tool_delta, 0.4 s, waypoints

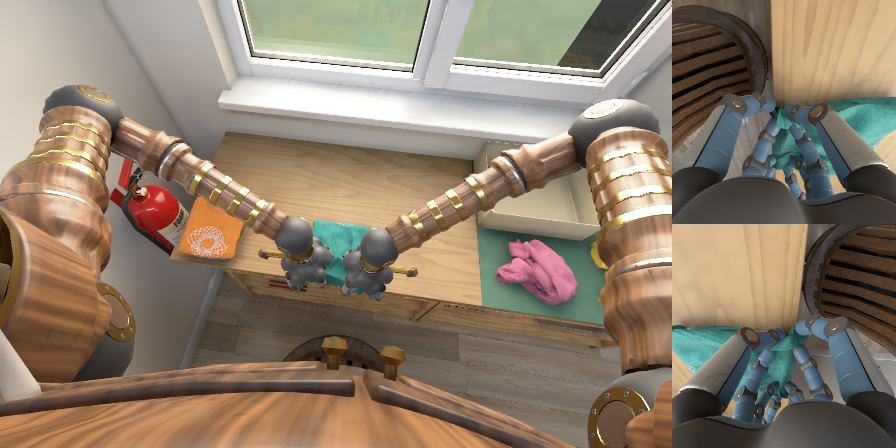R 74 851 269, -6 100 7, -79 0 -61, 22, tips 0 -12 179, 33 4 181, 4 30 180, -32 0 178. L -66 850 289, 8 100 5, -62 1 79, 10, tips 0 13 180, 29 -2 180, 0 -17 181, -23 -1 178. Base. Camera 1711, 0 88 47, 100 0 0

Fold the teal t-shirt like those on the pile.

R493495504501499500481t500509500i495496499m497497499r498500502 L495503503500500501490t500471480i458501473m500540470r536501475 B500500500
